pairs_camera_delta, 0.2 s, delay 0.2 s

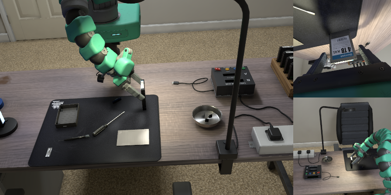R -23 -33 1208, 69 55 47, -4 -62 78, 92. Camera 804, -6 -78 -62

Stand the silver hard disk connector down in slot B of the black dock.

position x=-1 y=-1 z=+0 rotation rx=-0.3 ry=+0.0 rz=+0.0 grip=-49
